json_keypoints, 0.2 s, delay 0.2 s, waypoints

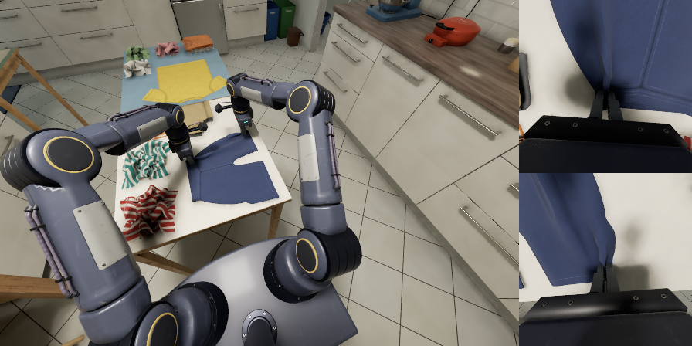R 633 -200 834, 0 0 -100, 100 -5 0, 4. L 567 46 836, 0 0 -100, -100 5 0, 8. Base. Head -23 57. Camera 38 -28 1441, 51 -21 -84, -39 -92 0
{"right": {"points": [632.4, -200.5, 954.5, 621.1, -199.7, 834.4, 644.6, -200.9, 834.5]}, "left": {"points": [566.3, 46.2, 955.5, 552.5, 46.4, 835.5, 580.6, 45.0, 835.5]}, "base": [0.0, 0.0, 0.000], "head": [-0.398, 0.989]}

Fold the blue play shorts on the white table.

{"right": {"points": [630.5, -201.6, 966.3, 620.5, -200.8, 846.3, 640.5, -201.7, 846.3]}, "left": {"points": [563.9, 46.9, 959.6, 551.7, 47.3, 839.6, 575.9, 46.2, 839.5]}, "base": [-0.1, 0.0, 0.000]}
